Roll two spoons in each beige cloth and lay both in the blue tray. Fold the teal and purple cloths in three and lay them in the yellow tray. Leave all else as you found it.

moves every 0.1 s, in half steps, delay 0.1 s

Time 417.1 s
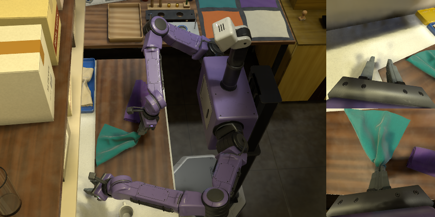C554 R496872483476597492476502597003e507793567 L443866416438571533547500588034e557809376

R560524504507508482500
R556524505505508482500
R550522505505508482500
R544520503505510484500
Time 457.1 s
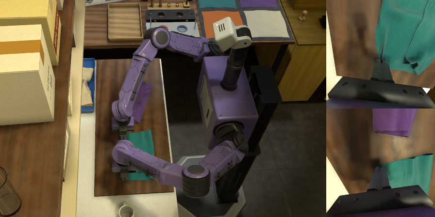C554 R473885487499600500600501507003e508793553 L477885436500600500600500507003e540797391

R502504500500500498497 L502504500500502500497
hold
hold
L500504498500500500505
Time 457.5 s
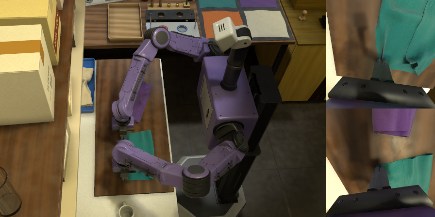C554 R473885487500600500600500507002e508793553 L477885436500600500600500507002e540797391

hold
R500504502500500500505
hold
hold
R500504500
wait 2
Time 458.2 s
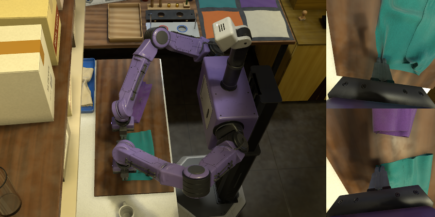C554 R473885487500600500600500507003e508793554 L477885436500600500600500507002e540797391

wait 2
R502494500500500502500 L502494500500500502500
R504484502500498504500 L502482500500500504500
R508472502500500508500 L504470500500500506500
R512462501500500508500 L508462500500500508500
R518460501501500510500 L514460501498500508500
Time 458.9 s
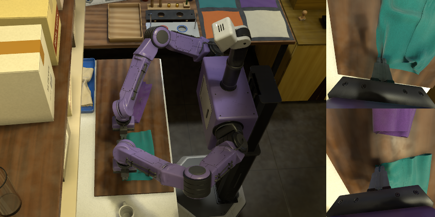C554 R474883487497600500600503507003e509790554 L477883436498600500600502507002e542796389

R522460503498500508500 L520462503498500508500
R530464502498500508500e521466515 L526466502498500508500
R538468504498500508500e523464515 L536470502498500508500e543484481
R546474503500500508500e525464512 L546474503500500508500
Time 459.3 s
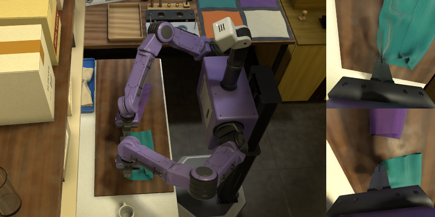C554 R477877487493600499600507507003e513784556 L480877436493600499600507507002e547794387

R554480505500500508500 L554480505500500508500
R558492504500500508500 L558492504500500508500
R556504505500500508500 L556504505498500508500
R552514503500500508500 L552514505498500508500
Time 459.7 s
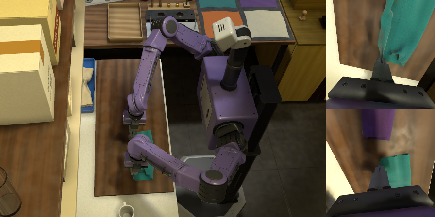C554 R485874488488599499599512507003e517778557 L489874437488599500599512507002e555794383

R546520503498500508500 L546520505498500508500
R540526504498500508500 L540526504500500508500
R532528502498500508500 L532528502500500508500
R524530503500500508500 L524530503498500508500
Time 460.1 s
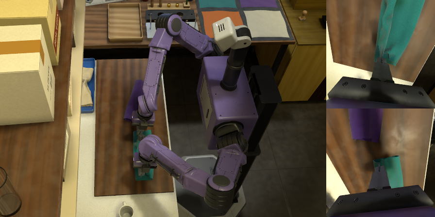C554 R493877488484599499598516507003e521775555 L496877437484599499598516507002e560796380

R518528501500500508500 L518528501498500508500
R512522501 L512520501
R506512502498500504500 L506510502500500504500
hold
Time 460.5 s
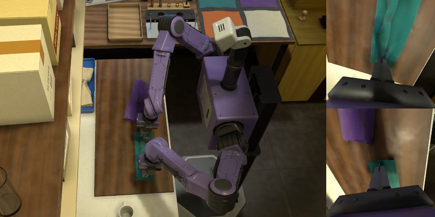C554 R495881488480598499598520507003e522774552 L498881437480598498598520507002e561798378

hold
L500500500
hold
hold
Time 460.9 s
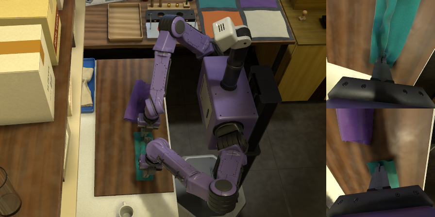C554 R496882488479598498598521507003e523774552 L499882437480598499598520507002e561798378

R506498500502500494500 L506500500500500496500
R512498499501500490510 L512500501501500490510
R514498501501500488506 L514500501501500488506
R512498501501500488500 L512498501501500488500
R510498501501500490506 L510498501501500490503
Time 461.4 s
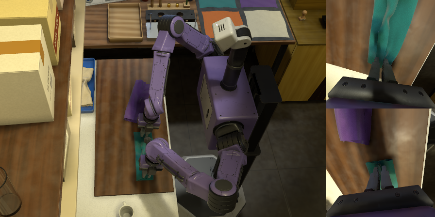C554 R497881488484599499598516507007e521775553 L500882437484599499598516507007e561798379

R510498501499500490513 L510496501499500490513
R510498501500500492500 L510496501499500490500
R512496501499500490500 L512496501499500490500
R518498501501500490500 L518498503501500490500
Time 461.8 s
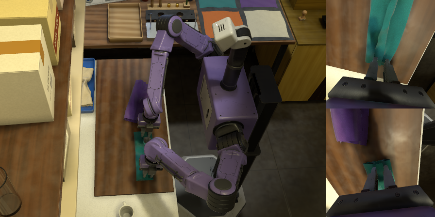C554 R499881488489599499599511507020e520776555 L502881437489599499599511507020e560797379

R526498502501500490500e491508511 L526498502501500490500
R534498502501500490500 L534498502501500490500
R538496502501500488500 L538496502501500488500
R538492504501500488500 L538492502501500488500
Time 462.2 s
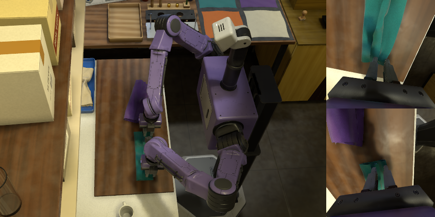C554 R502881489494600500600506507020e519777556 L505881438494600500600506507020e561797379

R534486506501500490503 L534486500501500490503
R527472510 L528472494
R517458515500500496500 L519460489500500496500
R507452518 L511452485
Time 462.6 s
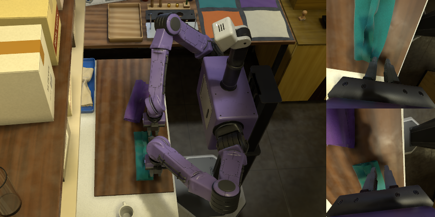C554 R507878490499600500600501507023e520776559 L510878437499600501600501507023e565798377

R499452516 L501452484e524504493
R489456517 L491456485e516506493
R483462513 L485462485e510508493
R479468511 L481468485e502504498
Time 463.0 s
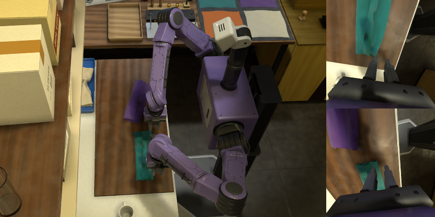C554 R507871492500600500600500507023e522773564 L511871435500600500600500507023e568799376

R479472511 L481472487
R485480509 L485480491
R490490507
hold
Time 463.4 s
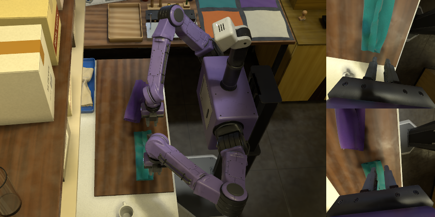C554 R504867494500600500600500507023e522773566 L508867433500600500600500507023e568799376

hold
hold
R496504496500500498506 L495502514500500498506
R494510492500500496512 L490502531500500496512
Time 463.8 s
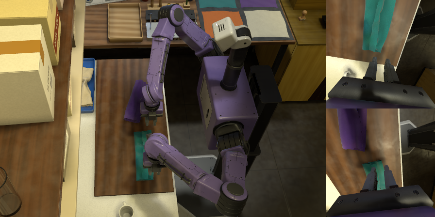C554 R504867494500600500600500507029e522773566 L508867433500600500600500507029e568798376

R489518491500500494500 L485506547500500494500
R485524489500500494505 L481510555500500494505
R483528489502500494500 L482516559502500494500
R483530489502500494505 L480520557502500494505
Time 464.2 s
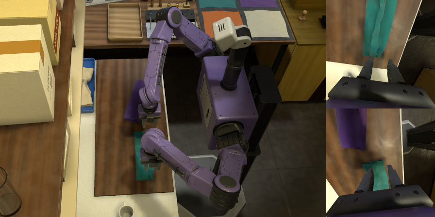C554 R502870492503600500600497507040e519776564 L505868441503600500600497507040e559793381

R483532491500500494500 L481526551502500494500
R484534493500500494505 L479530541502500494505
R484536497500500494500 L480536529502500494500
R486538499500500494500e476530494 L479540517502500494500
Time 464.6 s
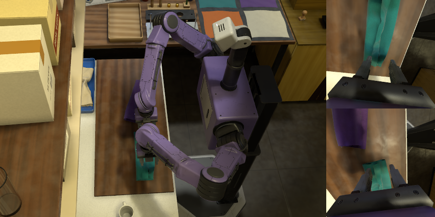C554 R499875491507600501600493507050e516780561 L502872448507600500599493507050e550791387

R490536499e480528495 L484546507
R494534498e484522495 L488548501
R498530500e490516493 L494546500
R502524500e492510495 L498538500
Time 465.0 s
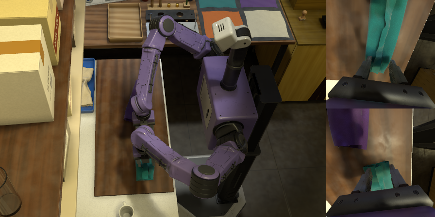C554 R498880491509600500599491507050e513783560 L500879448509600501599491507050e545793389

R506516502 L506526502
R512510501 L512516501
R516502501 L516508501
R518498501 L516500501
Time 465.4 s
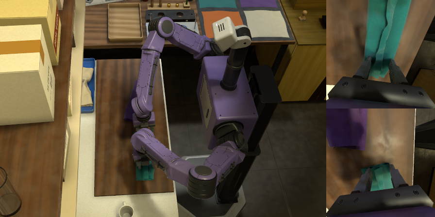C554 R499883491509600500599491507050e512784560 L501883449509600501599491507050e545794388

R516494501 L514492501
R514492501 L512486501
R514488503 L512482501
R516488501 L512480501
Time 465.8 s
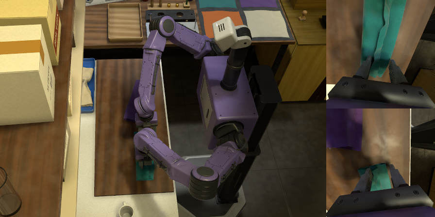C554 R502882491508600500599492507050e513782560 L503881449509600501599491507050e546794388

R518488501 L518480501
R520490501 L522482501
R524492503 L526488502
R524498503 L528494502
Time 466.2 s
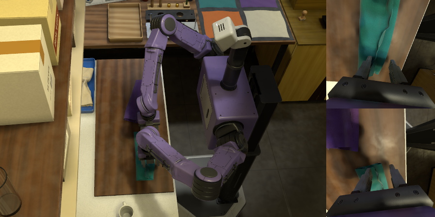C554 R505880491508600500599492507050e515781561 L506878449509600501599491507050e549793386

R526504502 L530504502
R526510502 L532512502
R524514501 L532518502
R524514501 L530520502
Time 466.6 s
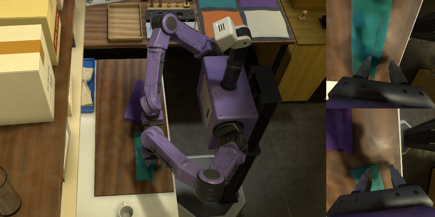C554 R509881492508600500599492507050e516779560 L511880449509600501599491507050e551794385

R522512501 L526516502
R522508503 L524512503
L518508501
R510502501 L512504501
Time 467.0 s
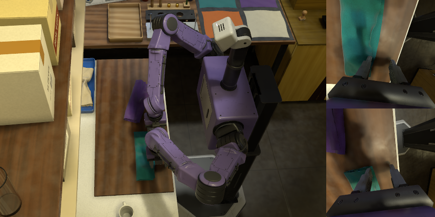C554 R512883492508600500599492507050e516779559 L514882450509600501599491507050e551795384

hold
hold
hold
R502492500 L500492500
R502486502500498500497 L502482500
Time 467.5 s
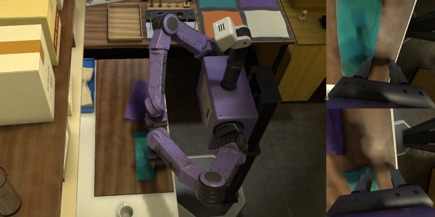C554 R512883492509600500599491507050e516779559 L515882450509600501599491507050e552795384

R502476502500490502500 L504474500500490500500
R502472504498480502500 L504468500500480500497
R502470504496468504500e500500526 L502466502500466500500
R502468504496458504500e496504532 L498464500500458498500
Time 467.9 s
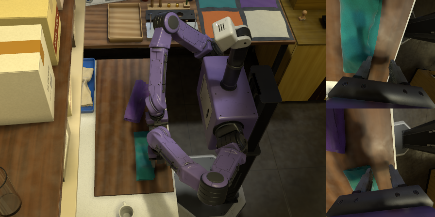C554 R513879492508600500599492512047e517778562 L516878450509600501599491513047e554794383

R498466506494452506500 L492464500502454498500
R495462510494450506500 L484462499502452498500
R489460515494450506500 L474462500502450500500
R487460519494450506497 L466462498500450500500
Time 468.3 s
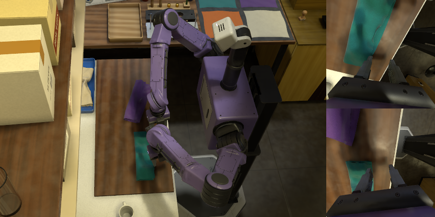C554 R512874493505600499593496537047e517778568 L514873449509600504593490536047e557794382

R483462523494452506500 L460464498500450498497
R482462525494452506500 L456464497500450498500
R482466525494452506500 L456468499502450498500
R484468527495450508500 L458470497502450500500
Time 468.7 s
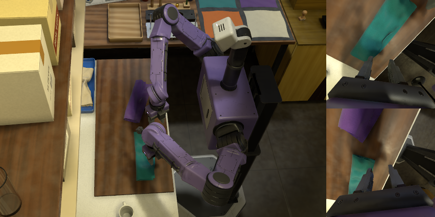C554 R510868496502600497580501560044e517779576 L508867449508599507580490559044e556793383

R486472527495450508500e497520556 L458474499502450500500
R486472529494450506497e497524556 L460476498500452500500
R486476531496450506500e497526556 L458478501500452500497
R486478533494452506500 L460480502500450498500
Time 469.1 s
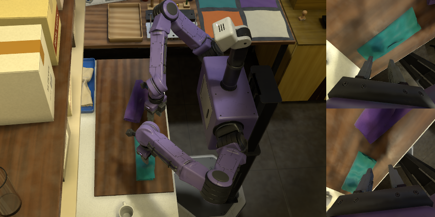C554 R508863500499600494561505579041e517782584 L502863449506599509561489578042e555791384

R488482531494452506500 L462484502502450498500
R492486529494450506500 L466486502502450498500
R492488527494450506500 L468488502500450500500
R494490524496452506500 L472490502500454500500
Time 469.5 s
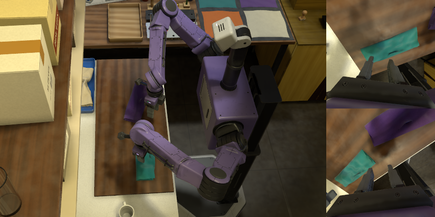C554 R506861505498600490539510592041e517787592 L496860449505599511538488592041e553791386

R495492516496466506500 L480494501500466500500
hold
hold
R500500500500498500500
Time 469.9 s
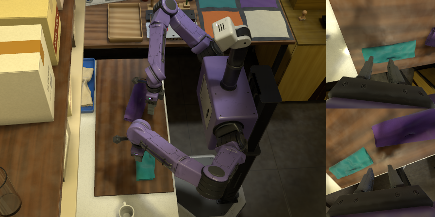C554 R505859508497599488521512597041e518789596 L493859449503599512521488597041e552790387

hold
hold
hold
B499500505
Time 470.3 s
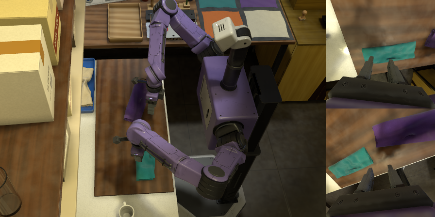C554 R505860508497599488521512597041e518789596 L493859449503599512521488597041e552790387

B498500514
B497500526
L504498498500498500500 B496500537
B495500547
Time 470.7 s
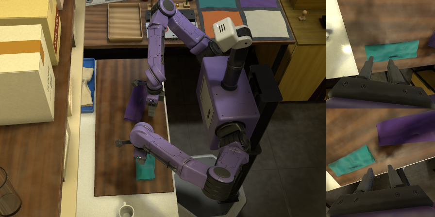C554 R506860502498599488515512598041e513789591 L497859443502599512515488598041e561790384

L502500498 B494500555
R502498498 L502500498 B493500563
B493499570
B492499576
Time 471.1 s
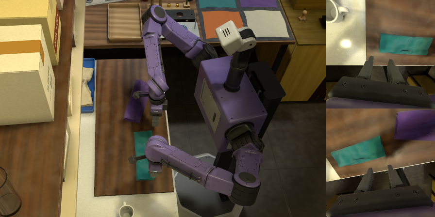C554 R510859488500599488497512599041e502789576 L512859428500599512497488599041e585790381

B491499580
B490499583
L502498500 B491499585
R500500500500498500500 B491499585
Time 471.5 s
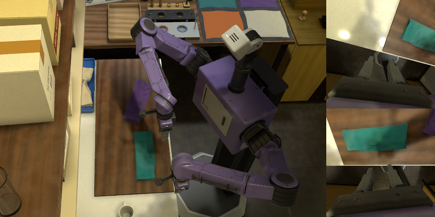C554 R521859469503599488474512596041e492789553 L537859411497599512474488596041e618790383

R500500500 B491499584
L500500500 B490499582
B491499578
B492499573
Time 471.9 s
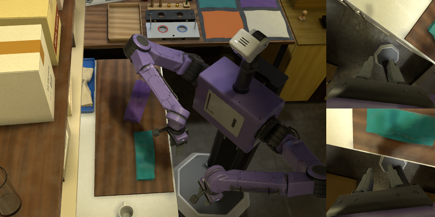C554 R535859453506599489452512587041e487789529 L564859401494599511452488587041e650790392

B493499566
B493499559
B494500550
R498500502 L498500502 B496500541
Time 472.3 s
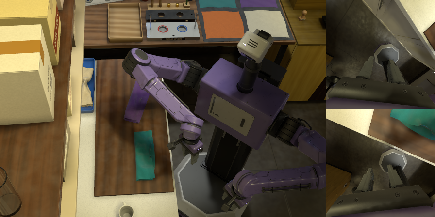C554 R547859444508599491438512577041e487789510 L585859398492599510438488577041e671790404

B497500531
R496500500500502500500 L496500500 B498500521
B499500510
R498500502 L496500500 B495500503
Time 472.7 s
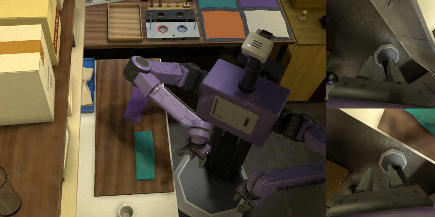C554 R552859442508599491433512573041e488789503 L593859398492599509433488573041e678790409

B484500500
R500500504 B471500499
B458500499
B447500498
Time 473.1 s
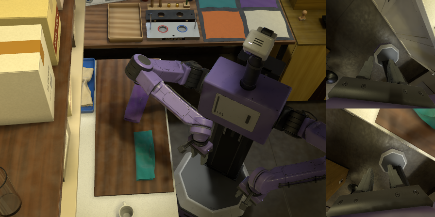C554 R557860450508599491433512573041e493789512 L597860406492599510433488573041e683790418

B439500499
B435500499
B433500499
B434500499
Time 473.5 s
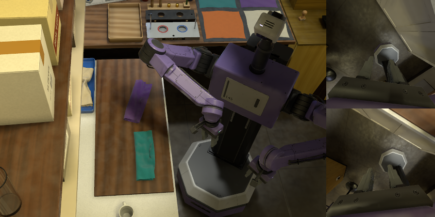C554 R570860473508599491433512574041e506789535 L611859429492599509433488573041e696790440

B438500499
B445500500
B455500500
B467500500
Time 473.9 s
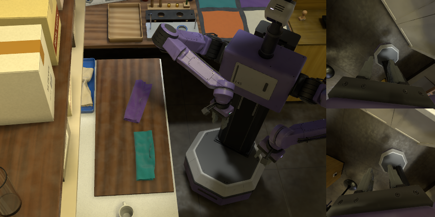C554 R582859494508599491433512574041e518789555 L623859450492599509433488573041e708790460

B481500500
B493500499
L496502494 B500500493
B501500484
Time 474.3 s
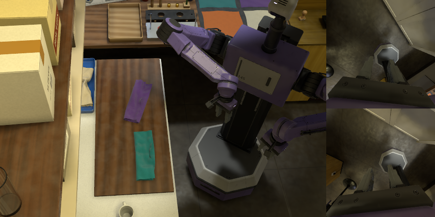C554 R584859498508599491434512574041e520789560 L624859453492599509434488574041e710790464

B500500472
L498498504500502500500 B500500462
B500500452
R498500502 B500500443
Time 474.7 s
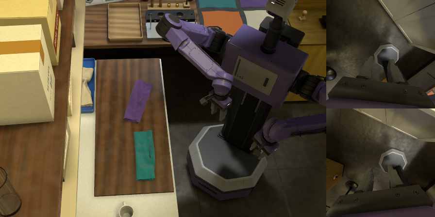C554 R577859504507599490442512580041e520789572 L613859455493599510442488580041e699790457

B500500435
L498500500 B500500429
B500500424
R500498504 B500500419
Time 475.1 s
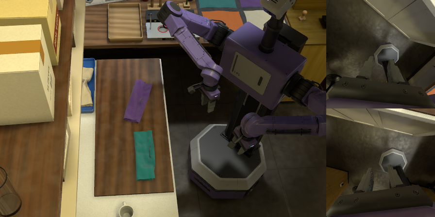C554 R566860517505599489459512590041e523789595 L591859462495599511459488590041e676790448

B500500416
L498500502 B500500415
B500500415
R500500500 B500500415
